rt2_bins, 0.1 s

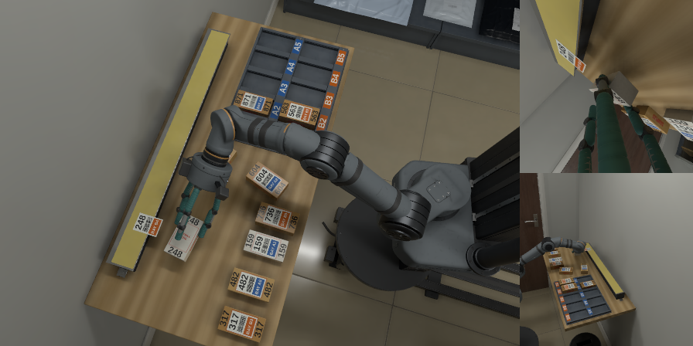R 723 183 23, 31 75 -59, -21 -55 -81, 68. Camera 516 374 1028, 3 -34 -94, -99 -10 0

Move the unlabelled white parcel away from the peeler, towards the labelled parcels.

0 119 119 127 128 127 141 127
